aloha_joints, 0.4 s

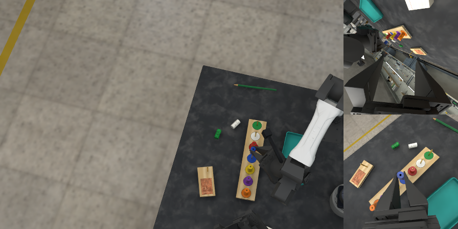R joints 67 18 108 67 134 -71, 307 -98 97, 57 -42 -70, -60 -80 0, 15. L joints 7 -13 130 35 34 -26, 302 141 120, 16 -85 -50, 79 42 -45, 75. Camera 342 571 1801, 13 -40 -91, -98 -17 -7
[0.116, -0.219, 2.268, 0.614, 0.600, -0.458, 1.00, 1.168, 0.319, 1.891, 1.163, 2.335, -1.239, 0.20]

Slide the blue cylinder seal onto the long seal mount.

[0.116, -0.219, 2.268, 0.614, 0.600, -0.458, 1.00, 1.170, 0.343, 1.898, 1.138, 2.331, -1.238, 0.06]
